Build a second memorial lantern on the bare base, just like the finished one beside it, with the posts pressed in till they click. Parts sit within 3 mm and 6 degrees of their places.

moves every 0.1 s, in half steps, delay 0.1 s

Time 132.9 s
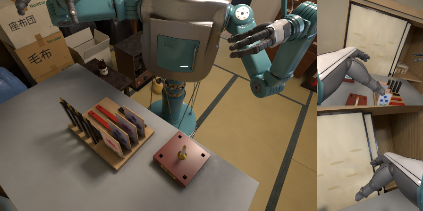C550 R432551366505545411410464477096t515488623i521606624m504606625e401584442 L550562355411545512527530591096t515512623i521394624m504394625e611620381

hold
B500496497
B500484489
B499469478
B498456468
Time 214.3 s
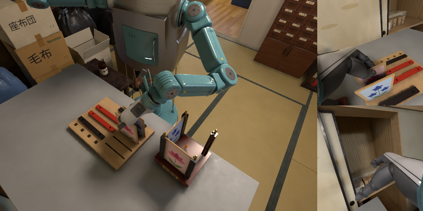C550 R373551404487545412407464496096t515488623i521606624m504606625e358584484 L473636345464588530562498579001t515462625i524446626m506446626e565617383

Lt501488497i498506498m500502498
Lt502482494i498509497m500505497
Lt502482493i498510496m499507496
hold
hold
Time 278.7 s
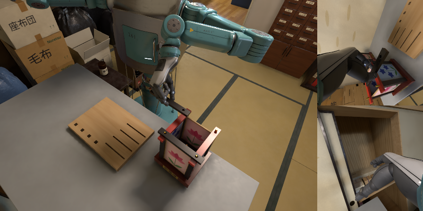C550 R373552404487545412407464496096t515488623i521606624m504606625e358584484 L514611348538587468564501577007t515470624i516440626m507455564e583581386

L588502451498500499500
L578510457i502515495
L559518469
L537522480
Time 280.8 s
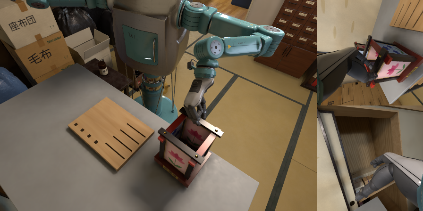C550 R373551404487545412407464496096t515488623i521606624m504606625e358584484 L538619335537587467566501575008t515470624i515440626m506455564e600585401

Lt500501500i500499500
Lt500501500i500498500
Lt500502500i500498500
Lt500503500i500497500
Lt500505500i500493499m500500502
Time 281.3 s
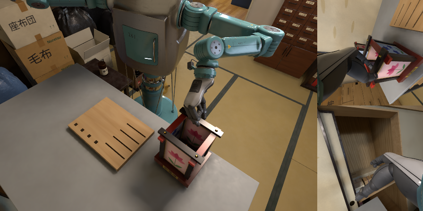C550 R373552404487545412407464496096t515488623i521606624m504606625e358584484 L538619335537587467566500575011t515472625i515437626m506455564e600585401

Lt500503500i500495499m500503505
Lt500500499m500502505
Lt500498500m500500503
Lm500500502
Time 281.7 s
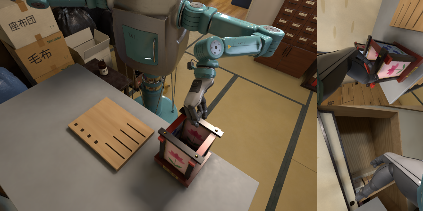C550 R373551404487545412407464496096t515488623i521606624m504606625e358584484 L538619335537587467566500575016t515476624i515432625m506457568e600585401

Lm500500502
L500492500m500500502
L500480500i500501500m500500502
L500468507m500500502
L500460516m500500502
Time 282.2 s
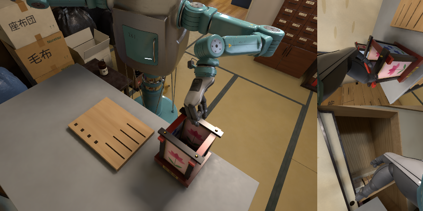C550 R373551404487545412407464496096t515488623i521606624m504606625e358584484 L538617335537587467566501575015t515474625i515432625m507457571e600585401

L502452533t500506500i500495500m500500502
L501446554t500511500i500489500m500499502
L502446565t500511500i500489500
L502452568500500500500
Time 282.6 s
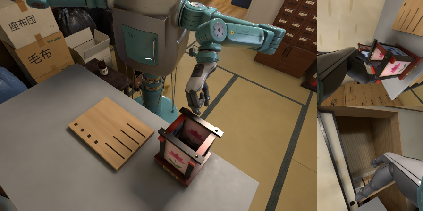C550 R373552404487545412407464496096t515488623i521606624m504606625e358584484 L538607342537587467566501575022t515479625i515427626m507457574e601583402

L502462561
L503472548t500502500
L502484529
L500494512
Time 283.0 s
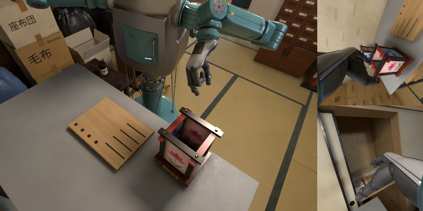C550 R373551404487545412407464496096t515488623i521606624m504606625e358584484 L538598355537587466566501575033t515486625i515420625m507456574e603581405

hold
hold
hold
hold
